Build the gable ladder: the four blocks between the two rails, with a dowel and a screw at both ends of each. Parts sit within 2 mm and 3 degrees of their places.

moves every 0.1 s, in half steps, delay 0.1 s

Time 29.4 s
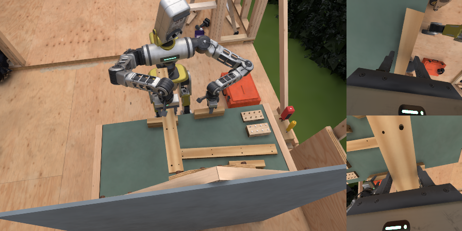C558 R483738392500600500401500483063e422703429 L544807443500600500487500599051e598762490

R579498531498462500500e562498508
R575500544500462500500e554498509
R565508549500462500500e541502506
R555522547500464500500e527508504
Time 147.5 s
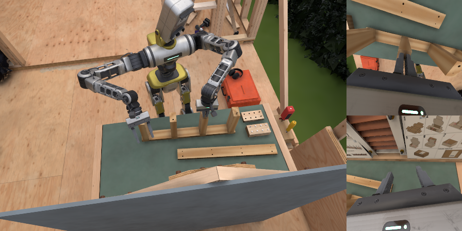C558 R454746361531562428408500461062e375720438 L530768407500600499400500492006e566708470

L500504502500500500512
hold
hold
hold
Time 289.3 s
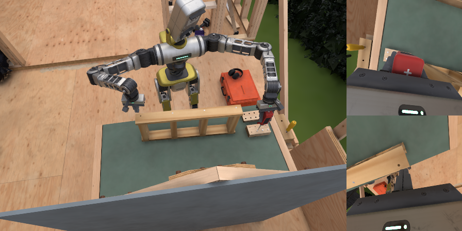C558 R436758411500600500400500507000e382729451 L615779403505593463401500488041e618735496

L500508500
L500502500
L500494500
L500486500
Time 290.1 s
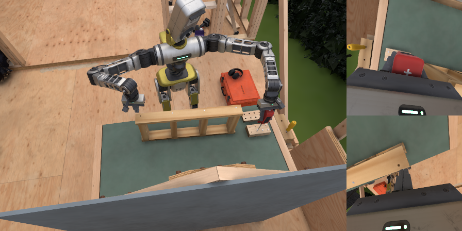C558 R436758411500600500400500507000e382729451 L615772403504593463401500488041e618731495

L500462500
L500480500
L500490500
hold
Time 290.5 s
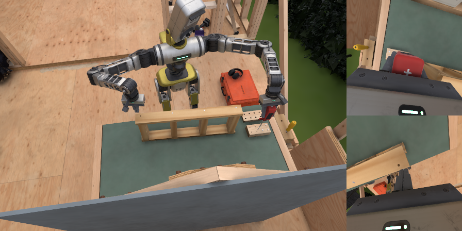C558 R436758411500600500400500507000e382729451 L615766403505593463401500488041e617729494

L500498500
hold
hold
hold
L500490500
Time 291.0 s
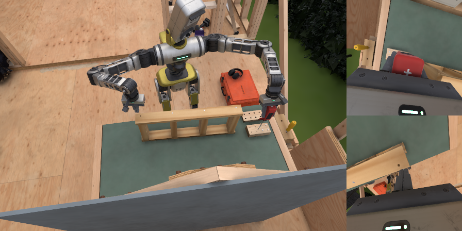C558 R436758411500600500400500507000e382729451 L615766403505593463401500488041e617729494

L500478502
L498460500
L498450500
L498454500
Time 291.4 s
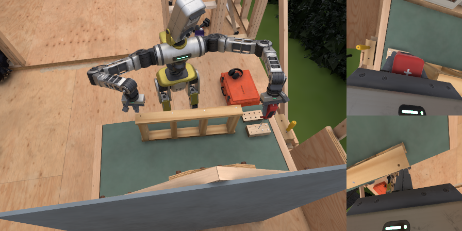C558 R437758411500600500400500507000e382729451 L615760403505593463401500488041e617728494

L500470502
L500484500
L500494500
hold
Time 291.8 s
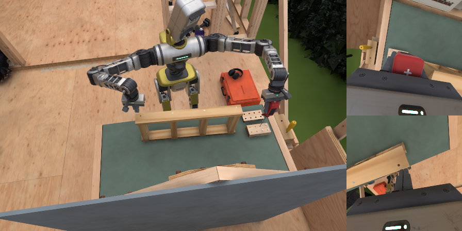C558 R437758411500600500400500507000e382729451 L615755403504593463401500488041e616726493

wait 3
L500500502
hold
hold
L500498500
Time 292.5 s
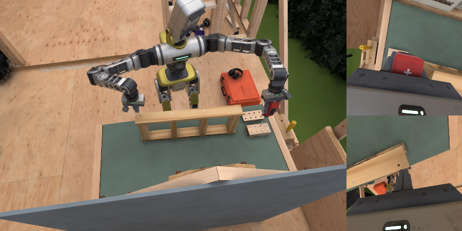C558 R436758411500600500400500507000e382729451 L615755404505593463401500488041e616726493

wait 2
B500500493
B500500480
B500500465
R496500501 L496496499 B500500452
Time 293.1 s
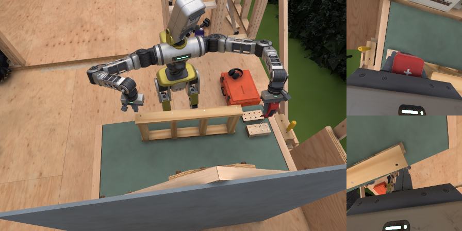C558 R433758413500600500401500511000e379729457 L611756399503593463400500491041e614726486

L496498499 B500500441
L496498499 B500500433
R498500502 B500500428
B500500425
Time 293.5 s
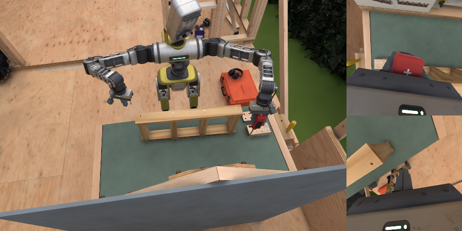C558 R417758424500600500403500526000e371729473 L591756382497593463400500507041e608726470

B500500425
B500500429
R500500500 B500500436
B500500445
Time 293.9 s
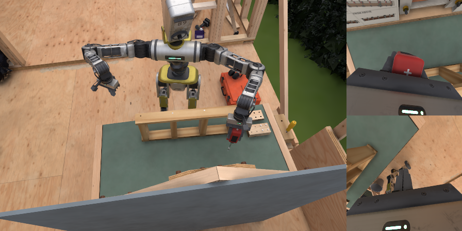C558 R397758443500600500411500546000e363729501 L558756364490593464404500528041e594726445

B500500457
R502500500 L502496502 B500500470
L504498501 B500500485
R502500498 L506498501
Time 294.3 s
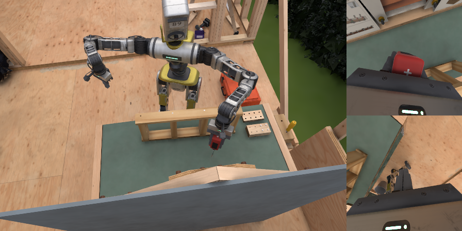C558 R388758456500600500418500558000e362729518 L536755357485593466409500541041e583726432

R502500498
hold
hold
L498496502
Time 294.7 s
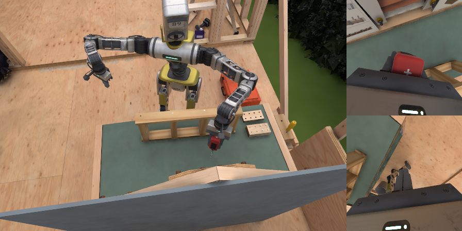C558 R388758456500600500419500558000e362729519 L536755356484593466409500541041e583726432

L490490503500502500500
L477480507500504500500
L453464513500506500500
L436450517500510500500
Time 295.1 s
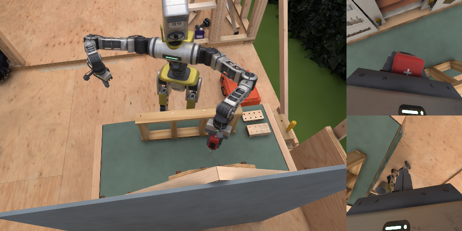C558 R388758456500600500419500558000e362729519 L534754357484593467410500543041e582725432

L420440521500512500500
L413436524500512500500
L411432527498514500500e443462486
L411432527498514500500e440456490
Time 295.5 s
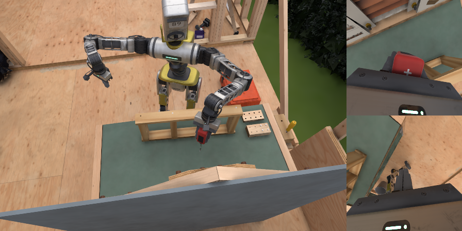C558 R388758456500600500419500558000e362729519 L518742361482593468413500550041e573720428

L411436529500512500500e434458493
L407442531500512500500e431462496
L406448537500512500500e433466499
L407450543500510502500e434468503
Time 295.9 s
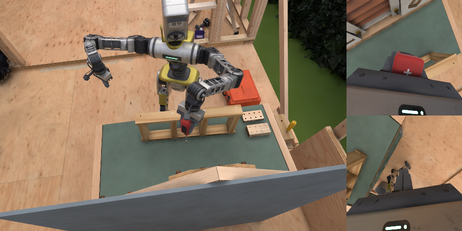C558 R388758456500600500419500558000e362729519 L499729367479593470418500558041e559711426

L408456547500508500500e434472507
L406464552500508500500e435472509
L407472555498508500500e437474511
L409476559e439478515
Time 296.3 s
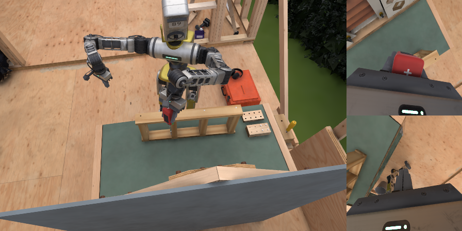C558 R388758456500600500419500558000e362729519 L479720377477593471423500563041e545704427

L410482563500504500500e438482517
L410484567500504500500e436482519
L410488567500504500500e435484523
L412486565500504502500e431484528
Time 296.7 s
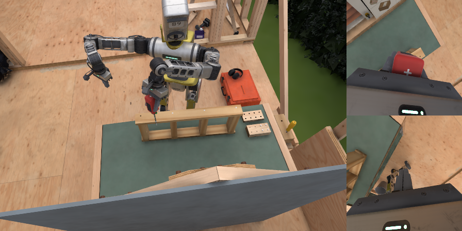C558 R388758456500600500419500558000e362729519 L460717390476593472425500566041e531700431

L418486560500504502500e432486532
L427490555e436490533
L447492540500502500500e451494527
L467494525e468496519
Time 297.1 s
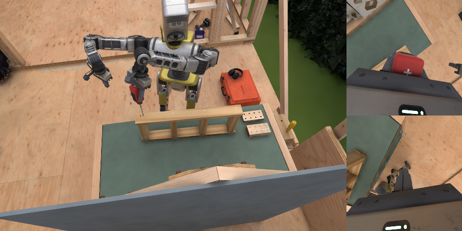C558 R388758457500600500419500558000e362729519 L442714403475593472426500568041e517698437

L485496510
hold
hold
hold
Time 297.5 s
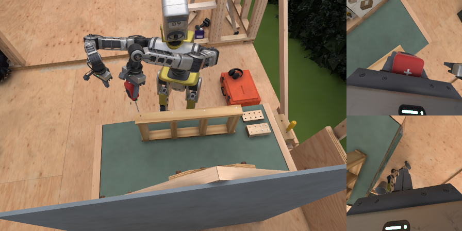C558 R388758456500600500419500558000e362729519 L437714407475593473427500568041e512697440

hold
L504506501
L504514501
L506522501
L506524499
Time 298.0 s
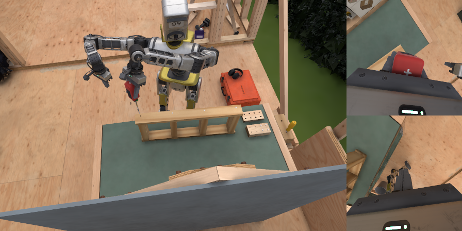C558 R388758457500600500419500558000e362729519 L438715407474593473427500568041e514698439

L504524499
L502520502
L500516502
L500512500
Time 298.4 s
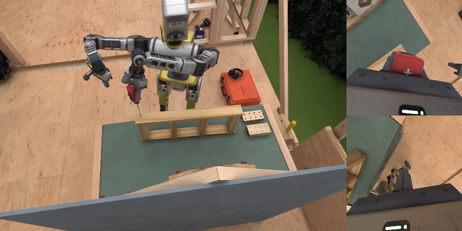C558 R388758456500600500419500558000e362729519 L439721407475593473427500568041e517700436

L500506500
hold
hold
hold
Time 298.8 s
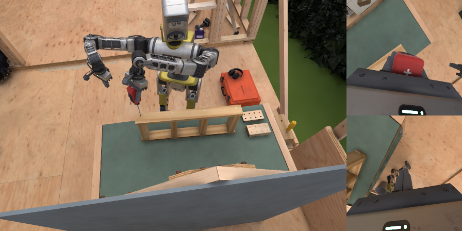C558 R388758456500600500419500558000e362729519 L439723407475593473427500568041e517701435

hold
L500508500
L500516502
L502522500
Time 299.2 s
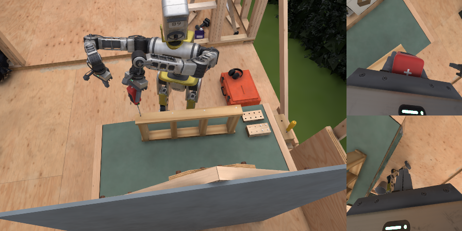C558 R388758457500600500419500558000e362729519 L439724407474593473427500568041e518702434

L502524500
L500526502
L500534502e507508493
L500538498
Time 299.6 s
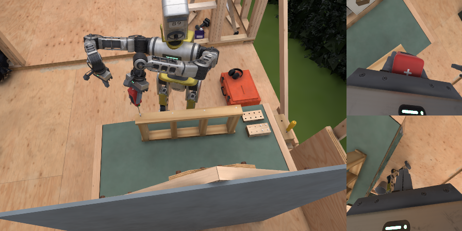C558 R388758457500600500419500558000e362729519 L439726407473592471427500568041e520703433

L499540496
L495542497
L495542497
hold
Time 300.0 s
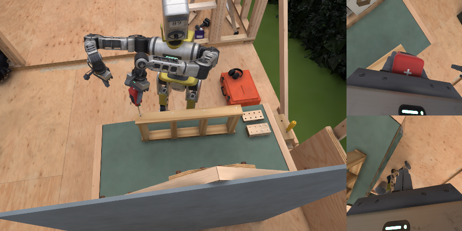C558 R388758457500600500419500558000e362729519 L439726407472591470426499567041e521702432

L495542495
L495542495
L495542497
L495542497
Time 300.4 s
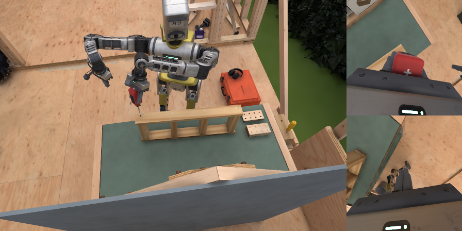C558 R388758457500600500419500558000e362729519 L439727407473592470426500567041e521703432

L495542497
hold
L495542495
L495542495
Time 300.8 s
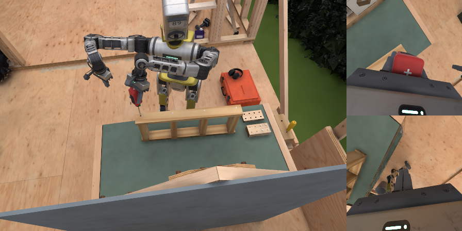C558 R388758457500600500419500558000e362729519 L439727407473591470426500567041e521703432

L495542497
L495542497
L495542497
hold
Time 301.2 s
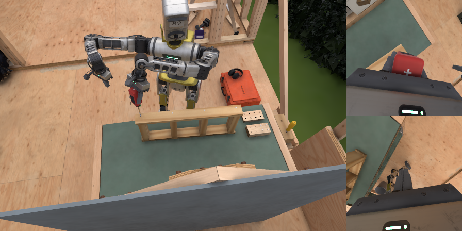C558 R388758457500600500419500558000e362729519 L439728407473591470426500567041e521703432

L495542497
L495542497
L495542497
hold
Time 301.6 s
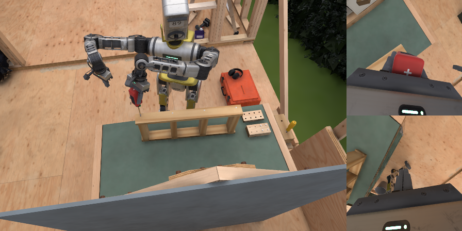C558 R388758457500600500419500558000e362729519 L439728407473591470426500567041e521703432

L495542497
L495542497
L495542497
hold
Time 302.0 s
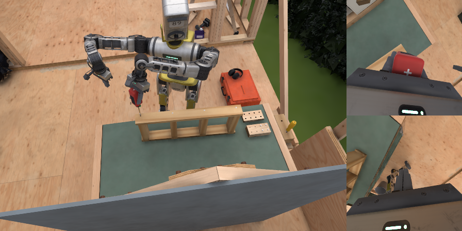C558 R388758457500600500419500558000e362729519 L439728407473591470426500567041e521703432

L495542497
L495542497
L495542497
hold
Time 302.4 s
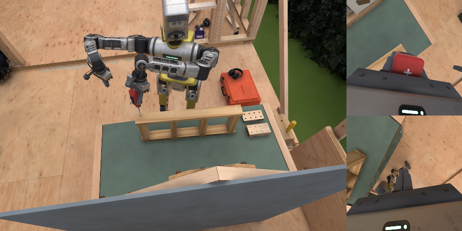C558 R388758457500600500419500558000e362729519 L439729407473591470426500567041e521703432

L495542497
L495542497
L495542497
L495542497
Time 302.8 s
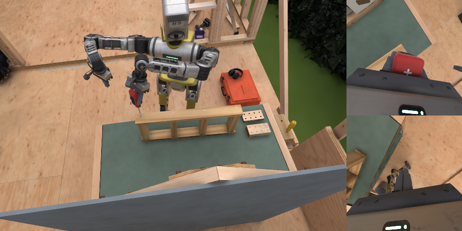C558 R388758457500600500419500558000e362729519 L439729407473591470426500567041e521703432

L495542497
L495542497
L495542497
L495542497
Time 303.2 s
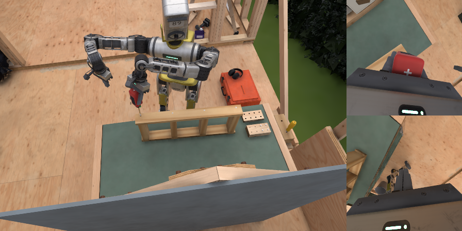C558 R388758457500600500419500558000e362729519 L440729407473591470425500567041e521704431

L495542497
L495542497
L495542497
L495542497
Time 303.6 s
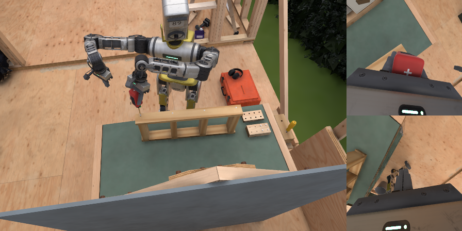C558 R388758457500600500419500558000e362729519 L440730407473591470425500567041e522704431

L495544497
hold
hold
L494544497
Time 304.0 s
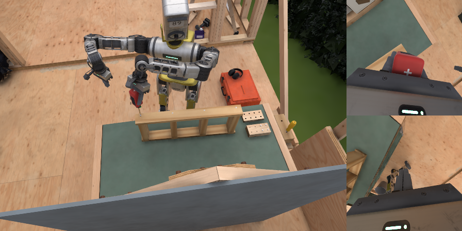C558 R388758457500600500419500558000e362729519 L440730407473591470425500567041e522704431

hold
hold
L495544497
hold
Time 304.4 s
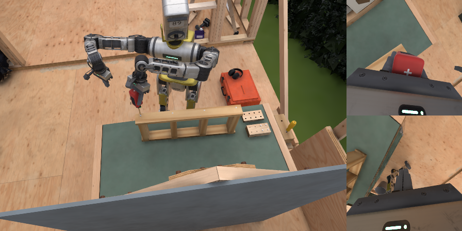C558 R388758457500600500419500558000e362729519 L440730407473592470425500566041e521704431

L495544497
hold
L494544497
L494544497
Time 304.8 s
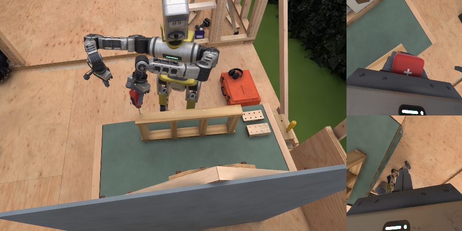C558 R388758457500600500419500558000e362729519 L440731407473592470425500566041e522704431

hold
L494544497
hold
L495544497
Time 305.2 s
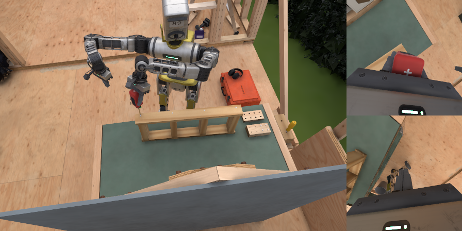C558 R388758457500600500419500558000e362729519 L440731407473592470425500566041e522704431

hold
hold
hold
hold
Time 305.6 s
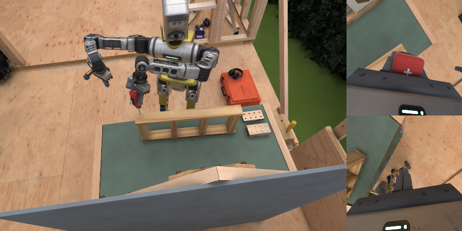C558 R388758457500600500419500558000e362729519 L440731407473592470425499566041e522705431

hold
hold
hold
hold
